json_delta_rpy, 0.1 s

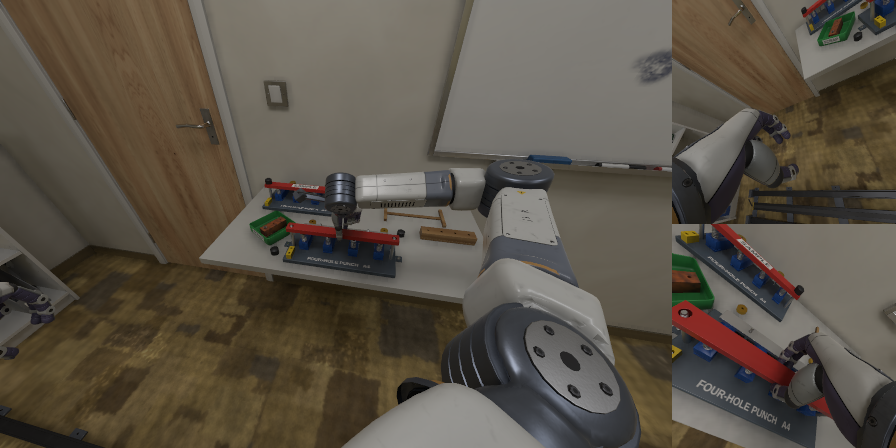R 512 -422 82, 0 0 -100, 62 -79 0, 27, tips 16 26 124, 24 68 125, 7 68 125, -10 43 56, -22 41 51. L 591 202 156, 0 0 -100, -84 54 0, 41, tips 15 -19 124, 24 -75 125, 7 -75 126, -10 -40 66, -21 -39 60. Base. Head -41 37. Camera 116 -57 527, 60 -52 -61, -66 -75 0

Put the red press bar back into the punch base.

{"right": {"position": {"x": -0.1, "y": 0.8, "z": -2.5}, "rotation": {"roll": 0.0, "pitch": 0.0, "yaw": 0.2}, "grip": 0.13}}
